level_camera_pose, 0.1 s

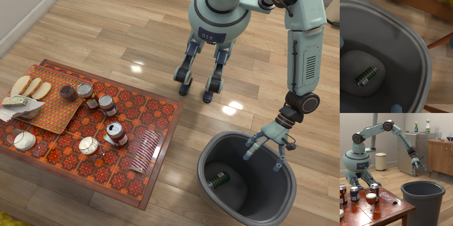R 352 735 189, -41 71 -57, -81 0 59, 141, tips 0 -78 146, 68 39 147, -68 39 147. Camera 1338, 2 89 45, 100 -3 0
R588684297459571443419500559141t500500500i500500500m500500500

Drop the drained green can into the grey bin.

done
